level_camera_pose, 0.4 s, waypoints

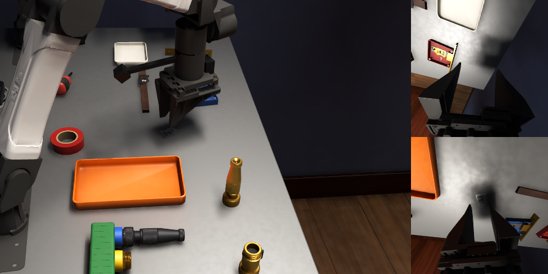R -35 594 811, 0 100 1, -53 -1 85, 35. L -68 527 1210, 1 100 -2, -26 2 96, 75. Camera 1489, 4 62 79, 100 -7 0
R491649453500600501447499585035 L483632552501600498474502596075

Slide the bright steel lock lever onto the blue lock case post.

R492657454500600500446501584035
